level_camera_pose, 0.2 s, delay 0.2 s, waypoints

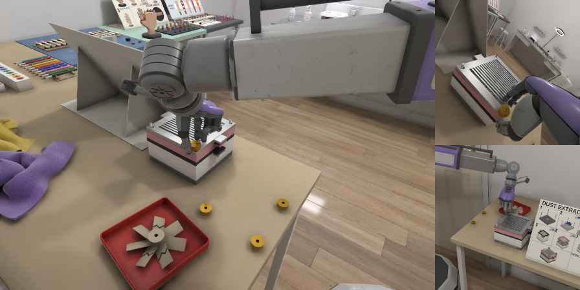R -34 337 479, 0 100 0, 42 0 91, 37, tips 15 21 122, 23 74 123, 6 74 123, -9 31 78, -18 32 70. Base. Camera 1216, 3 58 81, 100 -5 0
R491584370500600500542500591037t500500500i500500500m500500500r500500500l500500500 B500500500

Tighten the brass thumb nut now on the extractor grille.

R491585370500600500529500596028t501509498i500496499m500495499r500500499l501500499
